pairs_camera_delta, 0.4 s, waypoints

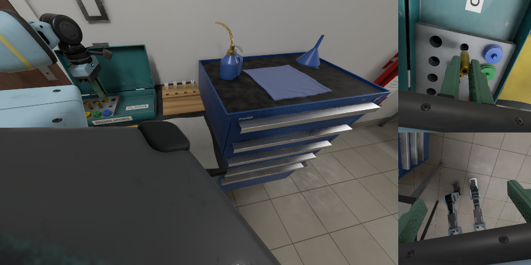R 368 2 63, 1 65 76, 58 61 -53, 110. L -397 -162 542, 0 66 75, 18 74 -65, 13. Base. Head 54 49. Camera 394, 0 -66 -75

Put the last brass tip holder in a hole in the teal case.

R: position x=+0 y=+0 z=+0 | L: position x=+0 y=+7 z=+8 grip=-4 | base forward=+0 left=+0 turn_left=+0.0
